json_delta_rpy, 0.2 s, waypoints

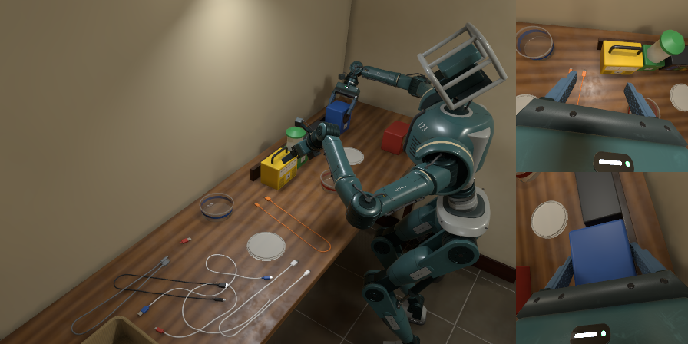R 483 -456 111, 20 60 -77, 95 -31 1, 97. L 527 167 221, 59 -32 -74, -48 -88 0, 86. Base. Camera 195 1452 1087, 28 -76 -58, -94 -35 0

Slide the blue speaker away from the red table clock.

{"right": {"position": {"x": -0.2, "y": 0.0, "z": -1.2}, "rotation": {"roll": 0.0, "pitch": 0.2, "yaw": 0.0}, "grip": 1.00}, "left": {"position": {"x": 0.1, "y": 0.0, "z": -0.1}}, "base": {"forward": 0.1, "left": -0.1, "turn_left": 0.0}}
